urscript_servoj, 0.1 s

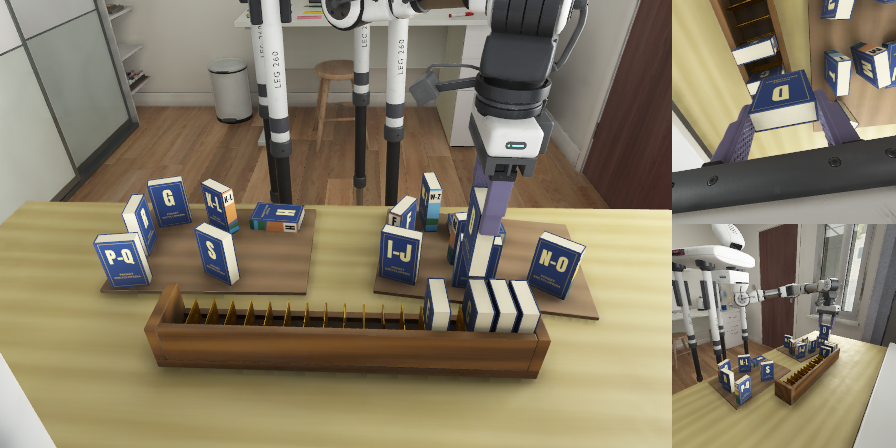R joints -38 99 86 79 81 95 69, 831 -26 958, 0 -1 -100, -93 36 0, 60. Torso joints 602. Base. Camera 1212 -307 1259, -78 21 -59, 27 96 -2
servoj([-0.6592, 1.7288, 1.5014, 1.3780, 1.4184, 1.6645, 1.2060])
rq_move(117)
set_torso([0.602])
set_base([0.000, 0.000, 0.0000])

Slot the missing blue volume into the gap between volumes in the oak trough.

servoj([-0.5804, 1.7177, 1.5255, 1.2951, 1.4393, 1.6485, 1.1801])
rq_move(132)
set_base([0.000, 0.000, 0.0001])
